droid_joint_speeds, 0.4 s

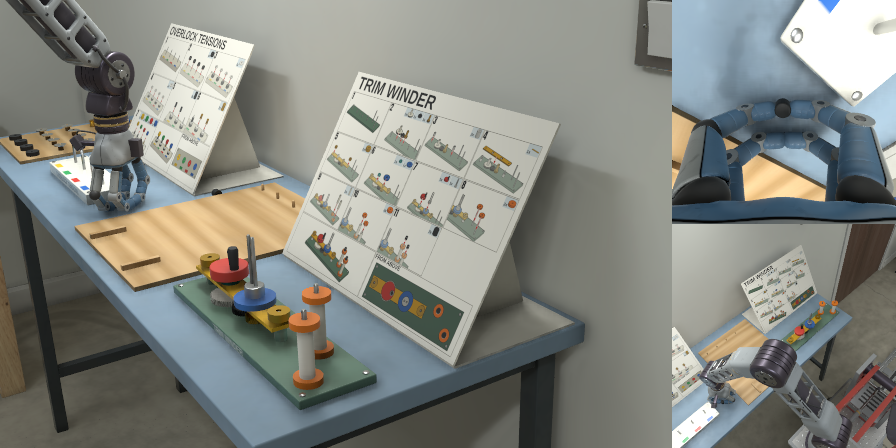R joints 69 27 115 0 38 -19, 491 -458 818, 0 0 -100, 64 -77 0, 10, tips 18 -14 130, 18 13 130, -18 6 126, -18 -5 126. Torso joints 300. Base. Camera -1006 -37 1335, 81 -47 -35, -51 -86 -4

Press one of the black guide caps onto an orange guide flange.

[0.01, -0.04, 0.00, 0.00, 0.04, -0.01, 1.00, 0.002, -0.013, 0.009, 0.000, 0.017, 0.016, 0.000, 0.020, 0.014, 0.000, -0.018, 0.014, 0.000, 0.000, 0.000, 0.000]
